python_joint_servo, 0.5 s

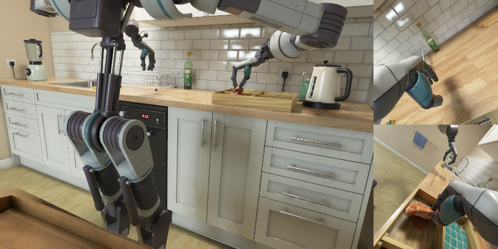R joints 74 58 -72 93 119 -63 -68, 642 -234 1007, 0 17 -99, 1 99 17, 0, tips 21 45 154, 30 65 155, 6 62 155. L joints 116 74 -115 121 56 -56 59, 620 353 1083, 0 1 -100, -100 0 0, 45, tips 21 -25 153, 30 -91 155, 6 -90 154. Torso joints 552. Base. Camera -654 -606 1128, 86 45 -25, 47 -88 3
right.servo_j([1.287, 1.011, -1.252, 1.624, 2.070, -1.098, -1.187])
right.gripper.move(0.000)
right.move_thumb(0.021, 0.045, 0.154)
right.move_index(0.030, 0.065, 0.155)
right.move_middle(0.006, 0.062, 0.155)
left.servo_j([2.023, 1.289, -2.013, 2.115, 0.975, -0.980, 1.038])
left.gripper.move(0.045)
left.move_thumb(0.021, -0.025, 0.153)
left.move_index(0.030, -0.091, 0.155)
left.move_middle(0.006, -0.090, 0.154)
torso.move(0.552)
base.move(0.000, 0.000, 0.000)

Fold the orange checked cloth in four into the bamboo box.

right.servo_j([1.266, 1.028, -1.247, 1.618, 2.065, -1.066, -1.180])
right.move_thumb(0.025, 0.075, 0.142)
right.move_index(0.029, 0.048, 0.147)
right.move_middle(0.007, 0.051, 0.150)
left.move_middle(0.006, -0.091, 0.154)
